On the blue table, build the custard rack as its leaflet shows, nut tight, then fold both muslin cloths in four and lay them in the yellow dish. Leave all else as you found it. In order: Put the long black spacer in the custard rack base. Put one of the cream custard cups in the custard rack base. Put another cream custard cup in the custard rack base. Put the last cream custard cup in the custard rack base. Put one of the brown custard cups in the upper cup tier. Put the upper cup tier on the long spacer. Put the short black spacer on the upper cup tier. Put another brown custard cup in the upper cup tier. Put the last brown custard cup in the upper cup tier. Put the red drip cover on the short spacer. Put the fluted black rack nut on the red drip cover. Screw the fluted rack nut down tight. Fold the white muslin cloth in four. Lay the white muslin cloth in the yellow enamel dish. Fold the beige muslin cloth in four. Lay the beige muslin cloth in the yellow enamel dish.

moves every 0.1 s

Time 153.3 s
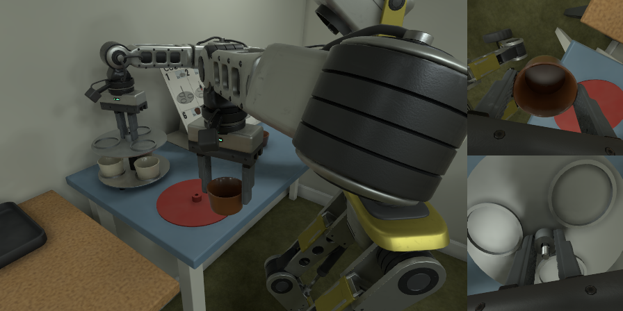C528 R427592444500600500405500532022e490544478 L494582360500600500411500546066e519521292

R500502499
R500502500
R501502500
R501501500
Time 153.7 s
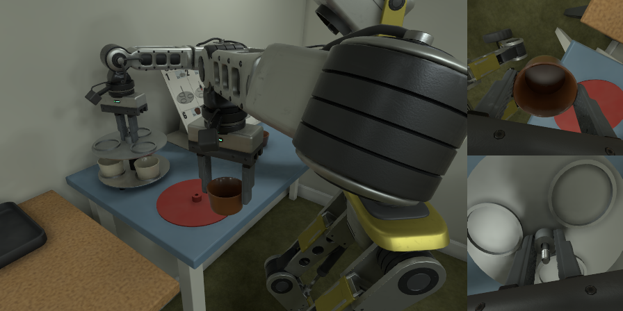C528 R427593444500600500405500532022e490545479 L495582360500600500411500546066e519521292

R500501500
R500502500
R500502500
R501502500
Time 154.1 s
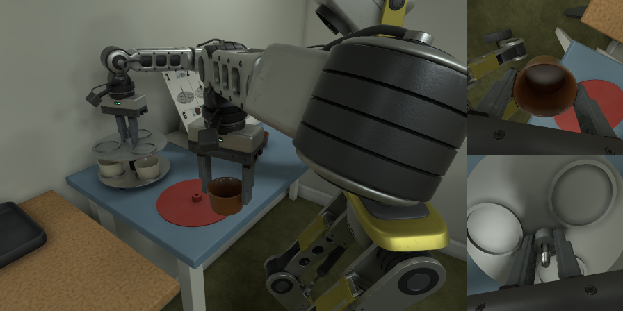C528 R427595444500600500405500532022e490545479 L495582360500600500411500546066e519521292

R501502500
R500503500
R500503500
R500502499
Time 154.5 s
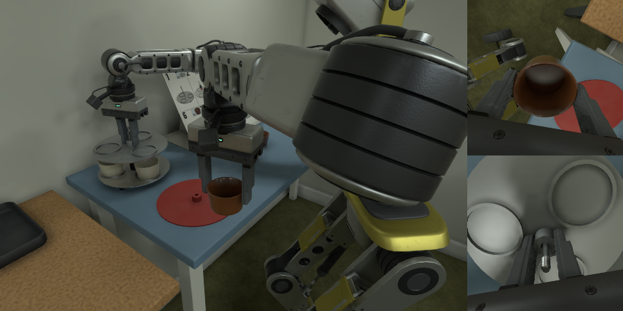C528 R427596444500600500405500532022e490546479 L495582360500600500411500546066e519521292

R500502500
R501502500
R501502500
R500502500
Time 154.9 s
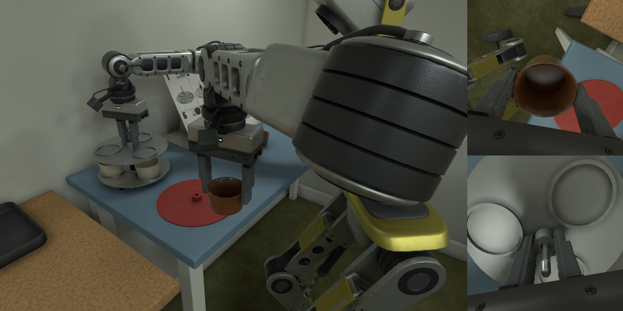C528 R427597444500600500405500532022e490547479 L494582360500600500411500546066e519521292

R500502500
R500501500
R501501500
R501502500
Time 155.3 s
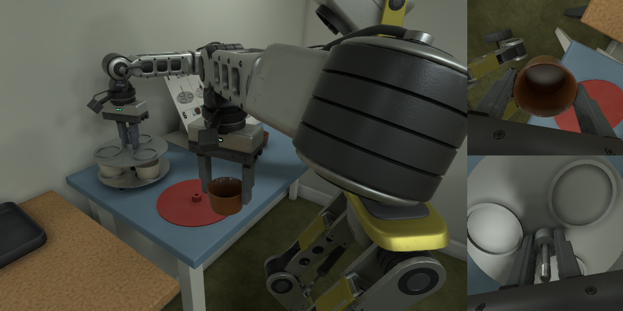C528 R427599444500600500405500532022e490547479 L495582360500600500411500546066e519521292

R500503500
R500503499
R500502499
R501502500
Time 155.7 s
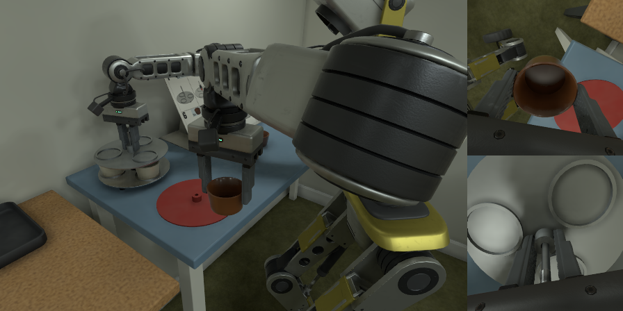C528 R427600444500600500405500532022e490548479 L495582360500600500411500546066e519521292

R501502500
R500502500
R500502500
R500502500
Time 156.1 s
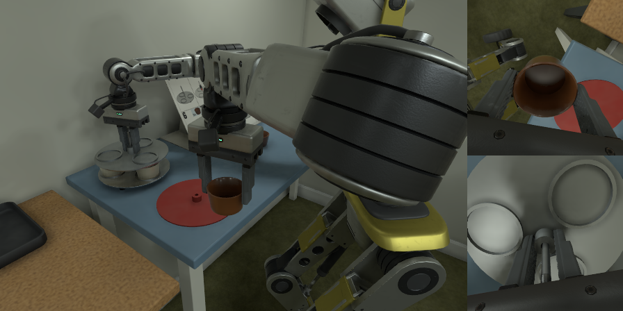C528 R427601444500600500405500532022e490549479 L495582360500600500411500546066e519521292

R500501500
R501502500
hold
R500503500
R501503500
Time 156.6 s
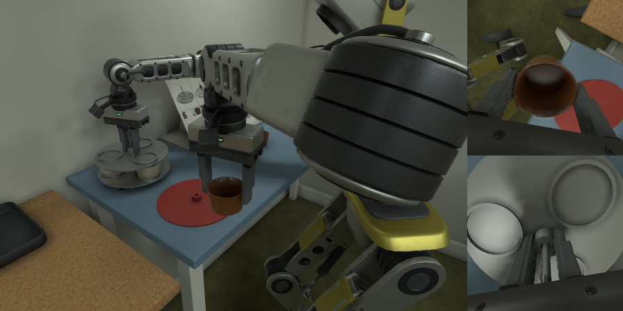C528 R427602444500600500405500532022e490549479 L495582360500600500411500546066e519521292

hold
R501502499
R500502499
R500502500
hold
R500502501
hold
R501502501
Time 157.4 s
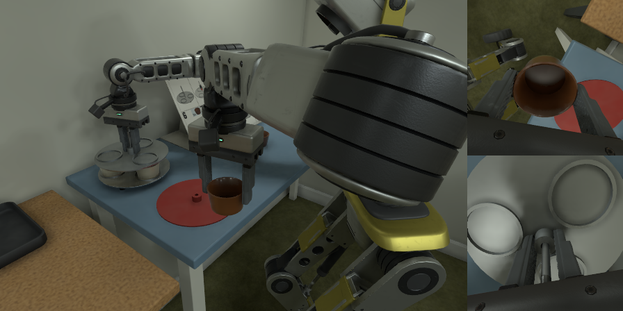C528 R427602444500600500405500532022e490549479 L495582360500600500411500546066e519521292

R502503501
hold
R502502500
hold
R503502499
R502503498
hold
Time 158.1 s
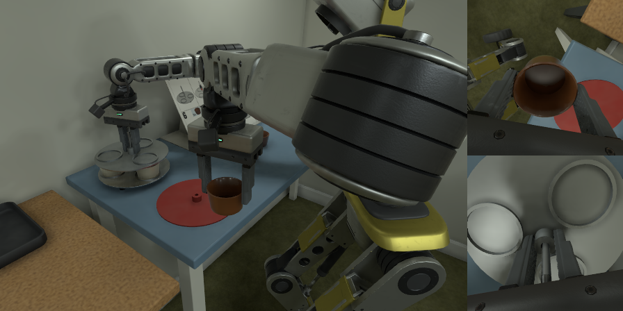C528 R427602444499600500405499532022e491549479 L494582360500600500411500546066e519521292

R501502498
R501502497
hold
R499502498
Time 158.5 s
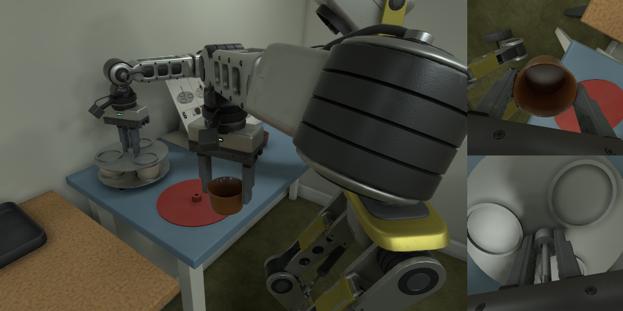C528 R427602444500600500405500532022e490549479 L495582360500600500411500546066e519521292

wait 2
R499502499
R499502500
R499502501
hold
R500502502
R501502503
